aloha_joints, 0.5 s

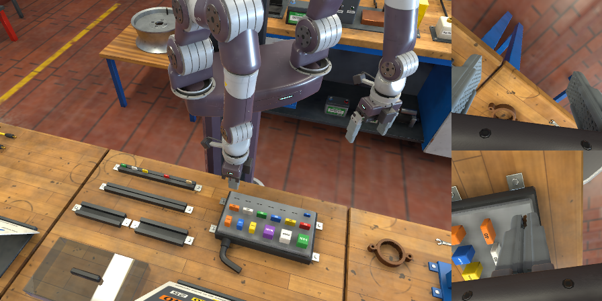R joints -13 23 39 121 5 -2 -48, 296 -134 97, 0 0 -100, -83 56 0, 4. L joints 14 4 28 124 0 23 -14, 318 253 216, 0 0 -100, 0 100 0, 94. Torso joints 829. Base. Camera 816 -319 855, -64 20 -74, 29 96 0
[0.240, 0.076, 0.494, 2.169, -0.004, 0.402, -0.236, 1.00, -0.229, 0.406, 0.672, 2.106, 0.081, -0.040, -0.834, 0.04, 0.829, 0.000, 0.000, 0.000]

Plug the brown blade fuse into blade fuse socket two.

[0.241, 0.073, 0.500, 2.165, -0.001, 0.404, -0.241, 1.00, -0.446, 0.620, 0.498, 1.801, 0.000, 0.218, -0.537, 0.00, 0.829, 0.000, 0.000, 0.000]
